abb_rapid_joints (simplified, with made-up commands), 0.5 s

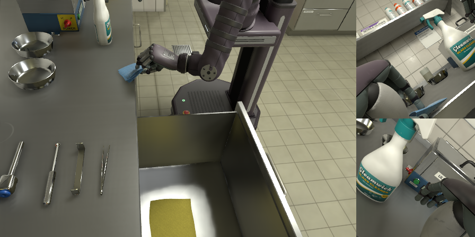R joints -84 53 -52 104 -1 24 45, 555 105 1001, 0 0 -100, 100 0 0, 114, tips 15 -24 137, 21 109 141, 4 109 141, -13 110 136, -28 111 118. L joints 56 30 -4 107 96 76 -155, 507 456 911, 73 -24 -64, -60 20 -77, 1, tips 14 -24 140, 15 -44 142, 7 -36 70, -9 -34 61, -22 -34 55. Torso joints 513. Camera 512 1206 1444, -14 -67 -73, -99 14 7
T_ROB_R: MoveAbsJ [-83.7,52.9,-52.4,104.5,-1.1,23.6,44.5], v10, fine, tool0;
T_ROB_R: g_MoveTo 114.2;
T_ROB_R: Set_thumb [15.1,-24.4,137.4];
T_ROB_R: Set_index [21.1,109.2,140.6];
T_ROB_R: Set_middle [3.9,109.5,140.5];
T_ROB_R: Set_ring [-12.6,110.0,135.9];
T_ROB_R: Set_little [-28.1,111.1,118.2];
T_ROB_L: MoveAbsJ [55.9,29.7,-4.4,107.2,95.6,76.0,-155.5], v10, fine, tool0;
T_ROB_L: g_MoveTo 1.0;
T_ROB_L: Set_thumb [14.0,-24.1,140.1];
T_ROB_L: Set_index [15.1,-44.4,141.9];
T_ROB_L: Set_middle [6.6,-35.8,70.2];
T_ROB_L: Set_ring [-8.8,-34.0,61.1];
T_ROB_L: Set_little [-22.5,-33.8,54.7];
Set_torso [512.8];

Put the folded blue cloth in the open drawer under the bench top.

T_ROB_R: MoveAbsJ [-83.7,52.9,-52.4,104.4,-1.1,23.6,44.5], v10, fine, tool0;
T_ROB_L: MoveAbsJ [48.8,12.6,-8.9,110.5,80.8,53.1,-134.4], v150, fine, tool0;
T_ROB_L: g_MoveTo 0.0;
T_ROB_L: Set_thumb [16.0,-37.6,137.1];
T_ROB_L: Set_index [17.8,-29.6,134.9];
T_ROB_L: Set_middle [6.6,-37.0,66.0];
T_ROB_L: Set_ring [-8.8,-36.1,57.8];
T_ROB_L: Set_little [-23.5,-35.3,52.3];
